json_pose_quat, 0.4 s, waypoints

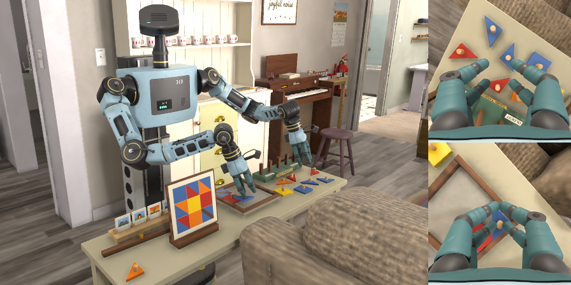R 548 5 859, 27 29 -92, 71 -70 -1, 0, tips 19 -7 131, 19 6 130, -19 12 131, -19 -12 132. L 533 366 874, 31 18 -93, 50 -87 0, 31, tips 19 24 131, 19 -23 131, -19 -23 131, -19 23 131. Base. Camera 1298 -841 1407, -70 64 -31, 68 74 0
{"right": {"position": [0.548, 0.005, 0.859], "rotation": [0.084, -0.903, -0.378, -0.184], "gripper": 0.000, "thumb": [0.019, -0.007, 0.131], "index": [0.019, 0.006, 0.130], "middle": [-0.019, 0.012, 0.131], "ring": [-0.019, -0.012, 0.132]}, "left": {"position": [0.533, 0.366, 0.874], "rotation": [0.048, -0.950, -0.255, -0.176], "gripper": 0.031, "thumb": [0.019, 0.024, 0.131], "index": [0.019, -0.023, 0.131], "middle": [-0.019, -0.023, 0.131], "ring": [-0.019, 0.023, 0.131]}, "base": [0.000, 0.000, 0.000]}

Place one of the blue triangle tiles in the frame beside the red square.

{"right": {"position": [0.548, 0.003, 0.858], "rotation": [0.084, -0.903, -0.378, -0.185], "thumb": [0.019, -0.005, 0.130], "index": [0.019, 0.003, 0.129], "middle": [-0.019, 0.006, 0.129], "ring": [-0.019, -0.006, 0.129]}, "left": {"position": [0.534, 0.366, 0.874], "gripper": 0.030, "thumb": [0.019, 0.023, 0.131], "index": [0.019, -0.024, 0.131]}}
